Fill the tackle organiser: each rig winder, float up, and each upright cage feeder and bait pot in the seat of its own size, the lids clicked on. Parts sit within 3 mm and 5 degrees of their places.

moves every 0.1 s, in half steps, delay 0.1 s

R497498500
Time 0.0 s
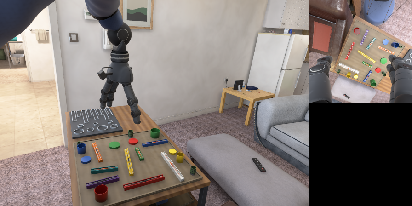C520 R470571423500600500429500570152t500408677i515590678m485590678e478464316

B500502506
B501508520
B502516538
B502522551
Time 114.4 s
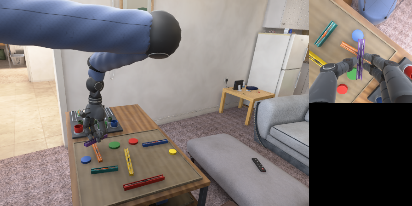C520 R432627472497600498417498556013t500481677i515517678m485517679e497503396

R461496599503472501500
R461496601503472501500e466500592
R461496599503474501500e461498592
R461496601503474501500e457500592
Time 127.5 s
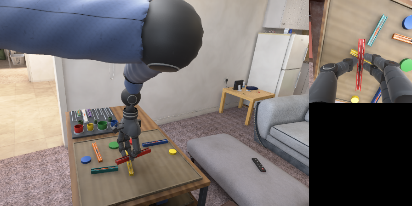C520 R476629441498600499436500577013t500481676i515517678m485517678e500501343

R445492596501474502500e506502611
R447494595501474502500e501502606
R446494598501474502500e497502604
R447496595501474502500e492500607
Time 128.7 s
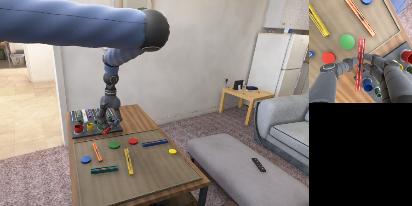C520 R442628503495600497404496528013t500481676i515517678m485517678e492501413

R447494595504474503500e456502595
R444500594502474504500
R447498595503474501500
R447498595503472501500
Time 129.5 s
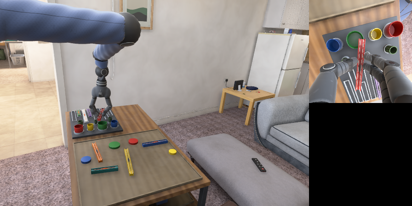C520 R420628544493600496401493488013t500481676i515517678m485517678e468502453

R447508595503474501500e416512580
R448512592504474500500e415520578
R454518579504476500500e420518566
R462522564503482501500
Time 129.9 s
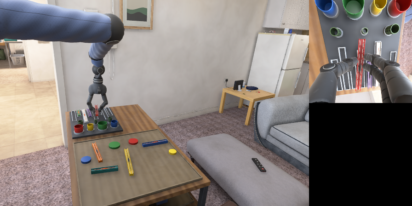C520 R409631564492600496405491469013t500481676i515517678m485517678e451503470

R476524540503488501500
R486526521503492501500
R497520506
R498510501
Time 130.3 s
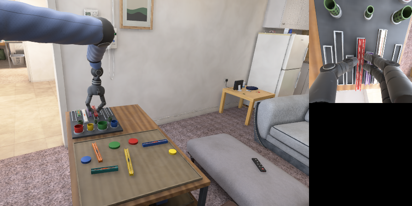C520 R405636572491600496409490461013t500481676i515517678m485517678e440507478

R497504499
R496502497
hold
R497498499
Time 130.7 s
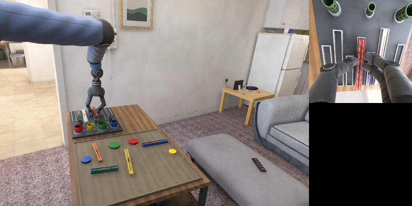C520 R405638572491600497408491461013t500481676i515517678m485517678e439508478

hold
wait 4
R496498497
hold
R498498496
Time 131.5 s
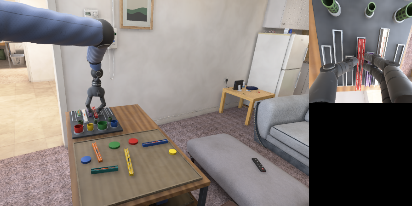C520 R405638572491600497408491461013t500481676i515517678m485517678e439508478

hold
hold
hold
R497500499501498497500
R497504499
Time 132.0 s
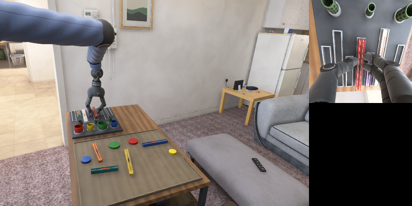C520 R405638572492600497408491461013t500481676i515517678m485517678e440508478

R497506499500498500500
R497506499
R497506499
hold
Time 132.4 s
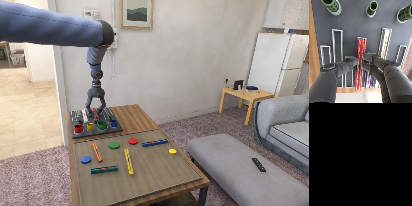C520 R405640572492600497409491460013t500481676i515517678m485517678e439509478

hold
Rt500505498i500495498m500495498
R497496499t500502500i500498500m500498500
R497494499t500499500i500501500m500501500
R497492499t500498500i500502500m500502500
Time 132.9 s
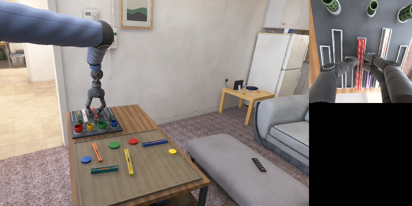C520 R405640572492600497409491460014t500481676i515518678m485517678e439509478

R496488497t500497500i500504500m500503500
R496484497m500503500
R499486498t500499500i500502500m500503500
Rt500499500
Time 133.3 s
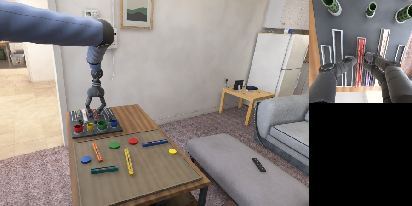C520 R405638572492600497409491459020t500478677i515521678m485520679e439508478

hold
hold
R499484494500498500500t500496500i500504500m500504500
R501472486500494500500
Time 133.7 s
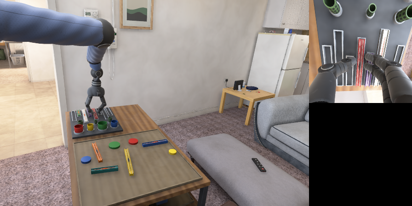C520 R405638572492600497409491459022t500477677i515522678m485522679e440508478

R509466466502488499500
R516470441502482499500
R524474419502476499500
R528478405502472499500e569466442
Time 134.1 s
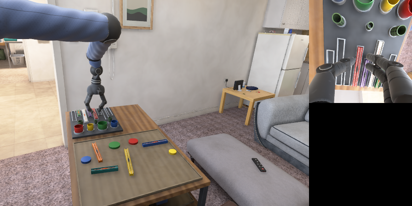C520 R408631563493600497414493450030t500473677i515525678m485526679e447503473

R530484400502470499500
R529488398501470502500
R531492394500470500500
R531494394500470500500
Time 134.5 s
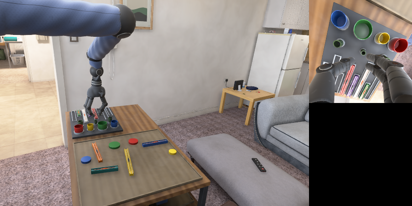C520 R415629541494600498427495432030t500473677i515525678m485526679e463495459

R530494397500470500500e557480428
R530494397500468500500e552480428
R529496395500470500500e548480429
R530496397502470499500
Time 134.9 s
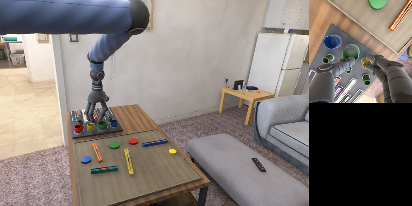C520 R422628519495600499444496417030t500473677i515525678m485526679e476491442

R529500395500470500500
R530496397499470498500
R530496397499470498500
R530498397502470499500
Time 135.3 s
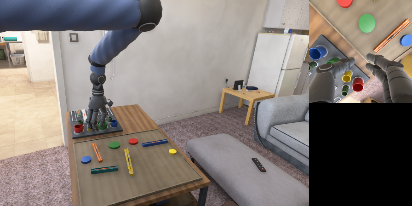C520 R429628497497600499464498407030t500473677i515525678m485526679e486487425

R530498397502470499500e543518395
R531498394499470498500e539526392
R531500394499470498500e533514393
R529502398499470498500e531522385
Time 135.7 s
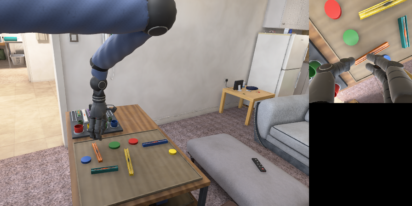C520 R437628475498600500486499401030t500473677i515525678m485526679e495489404

R529502398499470498500e525534382
R529508395499470498500e520526382
R530510397501470497500
R529512402501472497500e508522382
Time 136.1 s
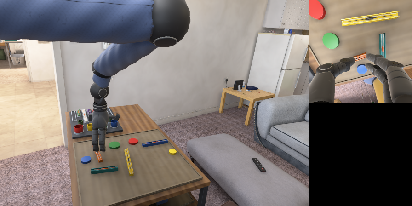C520 R444630453499600500508500400030t500473677i515525678m485526679e501494379

R523524412499474498500e503542389
R519522430500478500500
R512526455499486498500
R505524479499494498500
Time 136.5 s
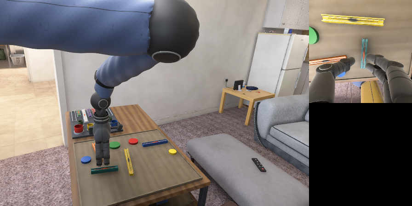C520 R449635436499600501526501403030t500473677i515526678m485526679e502499357

R501518493
R498508496500498500500
R496502497
R497500499
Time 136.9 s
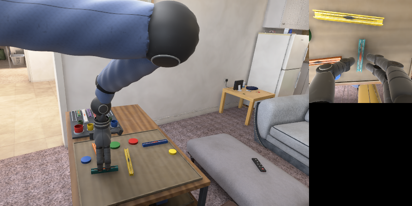C520 R450639434500600500528500404030t500473677i515526678m485526679e501501355

hold
hold
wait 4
R498496501
hold
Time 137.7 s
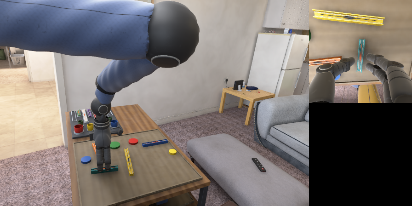C520 R450639434500600500528500404030t500473677i515526678m485526679e501501355

hold
hold
R496504500500504500500
R496512502500506500500t500505500i500496500m500495500
R498518501i500495500m500494500
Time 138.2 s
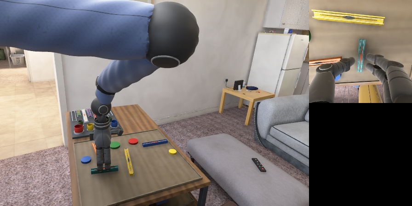C520 R450640435500600500526500404030t500473677i515525678m485526679e501501355

R497518499t500505500i500495500m500494500
R497512499t500505500i500495500m500494500
R497504499t500505500i500495500m500494499
R497500499t500505500i500495500m500494499
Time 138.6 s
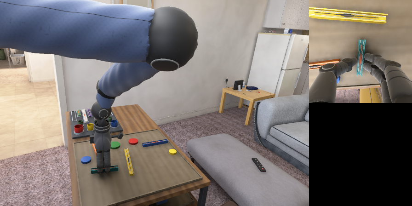C520 R450643435500600500525500403016t500480677i515519678m485518679e501503357

Rt500502499i500499499m500498499
Rt500504498i500498499m500496499
Rt500507497i500495498m500494498
Rt500508497i500494498m500493498
Rt500508497
R498496501
R498482501500502500500
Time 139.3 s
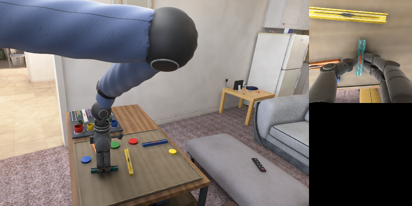C520 R450643435500600500525500403014t500481676i515518678m485517678e501504357

R496466505500506500500
R492454523500512500500
R485448544500516500500e503476535
R478450573498522501500
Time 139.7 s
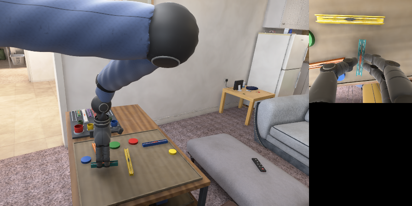C520 R449636438499600501519501402014t500481676i515518678m485517679e502502357

R471460593498524501500
R469470606498526501500
R470480608498528501500
R467486607498528501500e486498608
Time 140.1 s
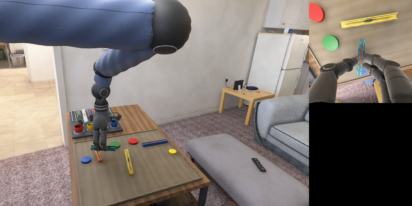C520 R444629458499600500501500400014t500481676i515518678m485517679e501498376

R467488607501526502500e481496604
R468492609501526502500
R469494606501526502500
R469494606500526500500
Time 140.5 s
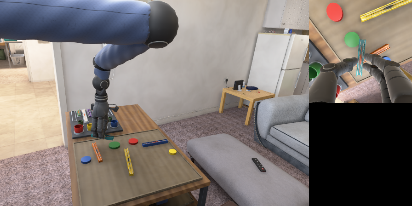C520 R437628481497600499481499402014t500481676i515518678m485517679e497497399

R470498608500528500500
R468498609500528500500
R468496609501528502500e461508587
R467496607501526502500
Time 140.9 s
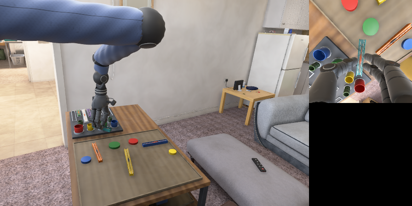C520 R431627505496600499461497408014t500481676i515518678m485517679e489499420

R468498609500526500500
R468498609500526500500
R469498606500526500500
R470496608500528500500
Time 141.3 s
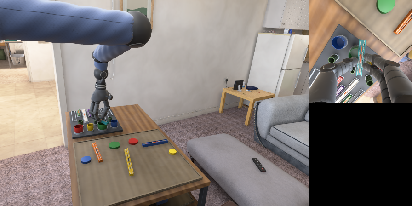C520 R424628528494600498444496417014t500481676i515518678m485517679e479502439

R468496609500528500500e435514586
R467500607500528500500
R468500609500526500500
R470502608500526500500
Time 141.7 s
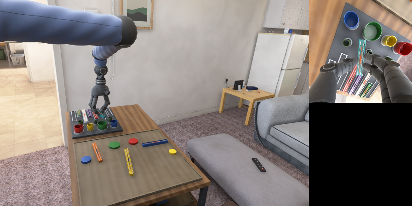C520 R418628551493600498428494431014t500481676i515518678m485517679e465504457

R470502608500528500500
R469508606500528500500
R470512603500526500500
R473518592501524497500
